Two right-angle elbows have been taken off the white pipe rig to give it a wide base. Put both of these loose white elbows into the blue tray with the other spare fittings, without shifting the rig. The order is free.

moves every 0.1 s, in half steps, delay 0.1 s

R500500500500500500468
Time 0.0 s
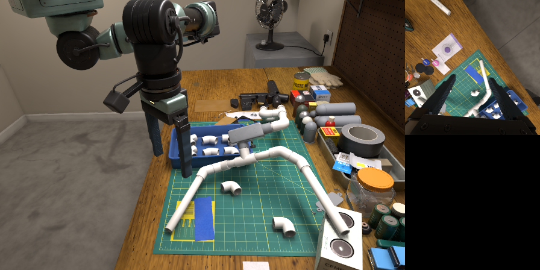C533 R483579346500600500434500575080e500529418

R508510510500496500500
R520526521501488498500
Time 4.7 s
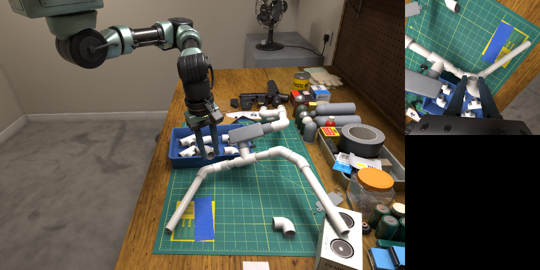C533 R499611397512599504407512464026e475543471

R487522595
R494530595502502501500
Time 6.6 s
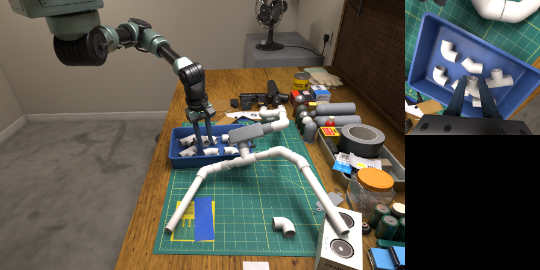C533 R498631434511599504409512461026e444548487

R500510500
R500510500
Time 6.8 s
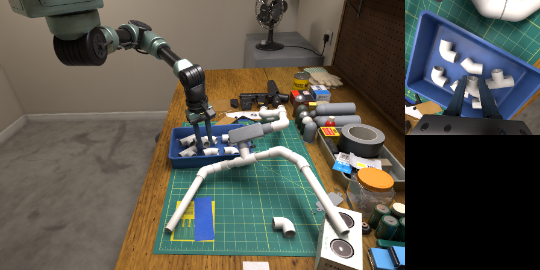C533 R498632434512599504409512461026e444549487

R500512500
R500512500
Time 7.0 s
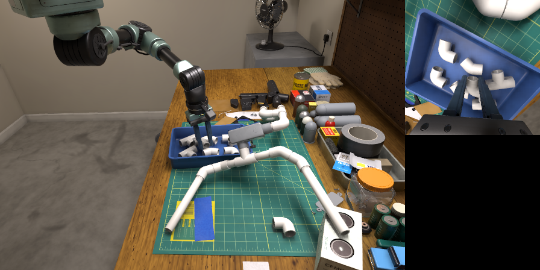C533 R498633434512599504409512461026e444550487

R500510500
R500510500
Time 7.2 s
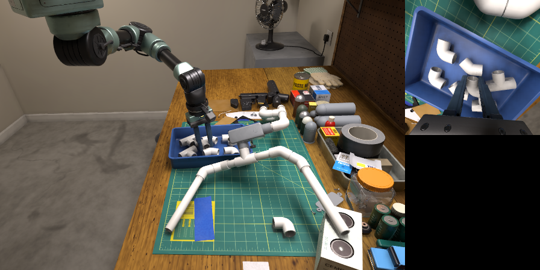C533 R498635434512599504409512461026e444550487

R500510500
hold
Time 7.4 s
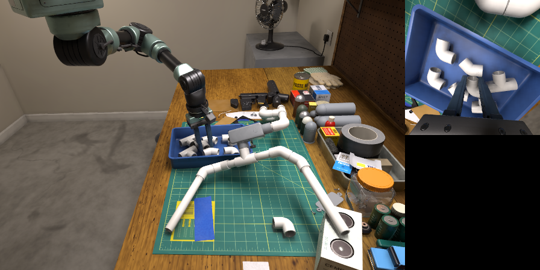C533 R498636434512599504409512461026e444551487

R500502500
hold
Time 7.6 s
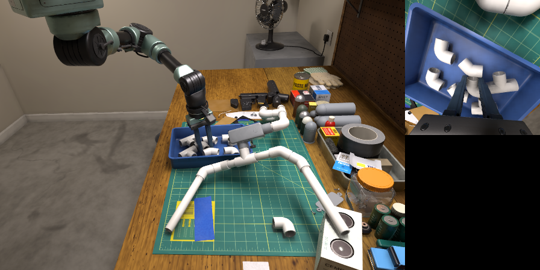C533 R498636434512599504409512461026e444551487

hold
R500500500500500500515
R500500500500500500508
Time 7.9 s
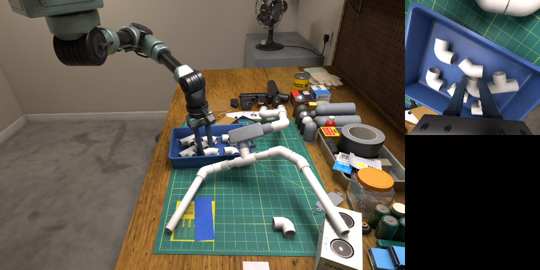C533 R498636434512599504409512461035e444551487

hold
hold
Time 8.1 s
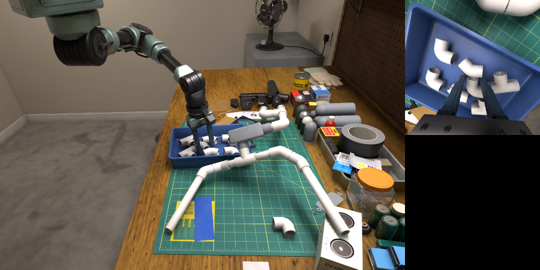C533 R498636434512599504409512461034e444551487

R498488499
R495466497
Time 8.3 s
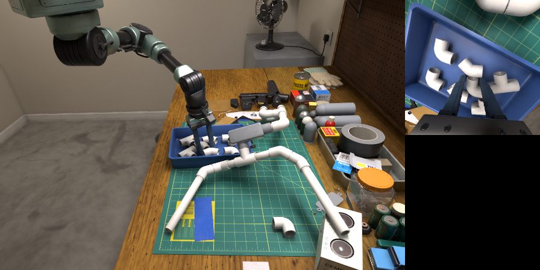C533 R498635434512599504409512461034e444550487

R491444495500496500500
R490424489499490502500
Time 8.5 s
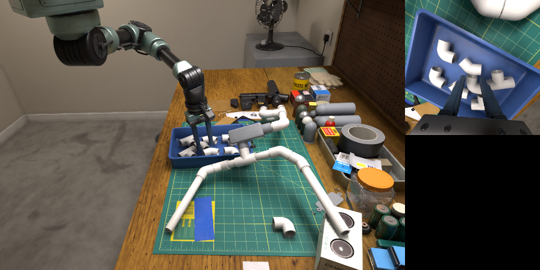C533 R497627433512599504410512459034e443547488

R491416473499484502500
R491420453499480502500
